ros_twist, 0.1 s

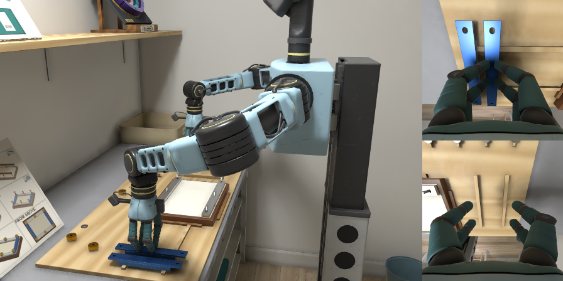R 423 -273 940, 0 0 -100, 0 -100 0, 64, tips 19 -40 131, 19 40 131, -19 40 131, -19 -40 131. L 396 324 873, 0 0 -100, 0 -100 0, 6, tips 19 10 131, 19 -12 132, -19 -12 132, -19 10 131. Base. Camera 56 1143 1403, 20 -94 -29, -98 -21 0

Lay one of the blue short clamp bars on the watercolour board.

right_twist: {linear: {x: 0.000, y: 0.000, z: 0.000}, angular: {x: 0.00, y: 0.00, z: 0.00}}
right_gripper: {position: 0.064}
right_thumb: {thumb_x: 0.000, thumb_y: 0.000, thumb_z: 0.000}
right_index: {index_x: 0.000, index_y: 0.000, index_z: 0.000}
right_middle: {middle_x: 0.000, middle_y: 0.000, middle_z: 0.000}
right_ring: {ring_x: 0.000, ring_y: 0.000, ring_z: 0.000}
left_twist: {linear: {x: -0.002, y: -0.045, z: 0.124}, angular: {x: 0.00, y: 0.00, z: 0.00}}
left_gripper: {position: 0.000}
left_thumb: {thumb_x: 0.000, thumb_y: 0.000, thumb_z: 0.000}
left_index: {index_x: 0.000, index_y: 0.000, index_z: 0.000}
left_middle: {middle_x: 0.000, middle_y: 0.000, middle_z: 0.000}
left_ring: {ring_x: 0.000, ring_y: 0.000, ring_z: 0.000}
cmd_vel: {linear: {x: 0.000, y: 0.000}, angular: {z: 0.00}}
